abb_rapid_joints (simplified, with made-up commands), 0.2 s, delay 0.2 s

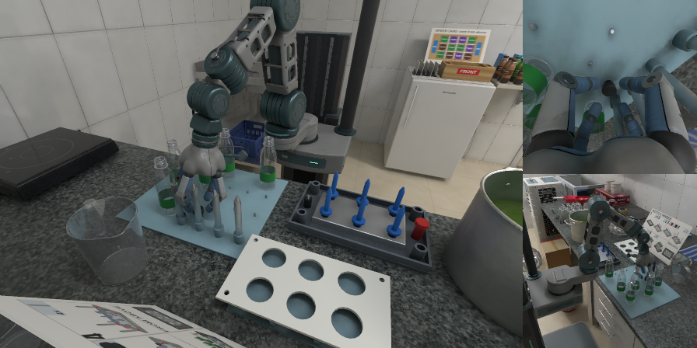R joints 6 8 5 128 4 35 -11, 556 -123 57, 18 -11 -98, 98 -9 19, 50, tips 0 -35 157, 35 0 157, 0 34 157, -34 0 158. Torso joints 541. Base. Camera 978 228 484, -77 -32 -55, -39 92 1
MoveAbsJ [5.7,8.4,5.2,127.7,4.5,35.2,-11.1], v10, fine, tool0;
g_MoveTo 50.0;
Set_thumb [0.0,-34.6,157.2];
Set_index [34.9,0.0,157.2];
Set_middle [0.0,34.4,157.4];
Set_ring [-34.3,0.0,157.6];
Set_torso [541.0];
Set_base [0.0,0.0,0.0];

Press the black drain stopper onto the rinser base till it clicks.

MoveAbsJ [5.8,8.4,8.6,129.2,4.2,30.2,-10.7], v80, fine, tool0;
g_MoveTo 34.4;
Set_thumb [0.0,-25.1,157.2];
Set_index [25.4,0.0,157.2];
Set_middle [0.0,24.4,157.4];
Set_ring [-23.8,0.0,157.6];
